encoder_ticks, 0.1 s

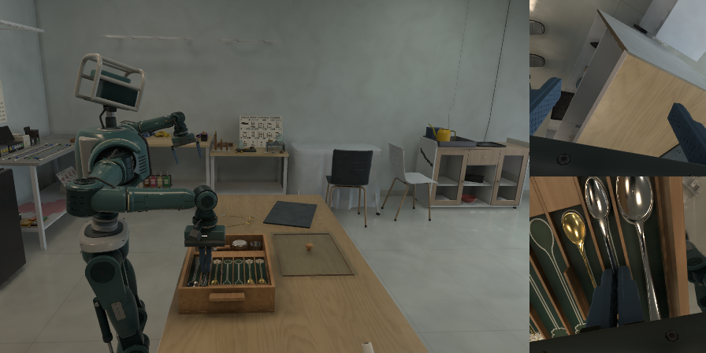R joints 92 107 -97 108 -92 86 -73, 275 -546 1041, 0 0 -100, -96 27 0, 4. L joints 75 90 -57 122 -82 91 122, 368 379 1164, 23 -11 -97, 97 1 23, 110. Torso joints 501. Base. Camera 93 -1541 1577, 33 91 -25, 94 -33 2
3098,3270,947,3281,998,3027,1213,4,2903,3076,1399,3430,1114,3083,3436,110,501,0,0,2048

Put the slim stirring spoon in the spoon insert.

3095,3269,943,3281,996,3021,1213,14,2903,3075,1399,3430,1114,3083,3436,110,502,0,0,2048
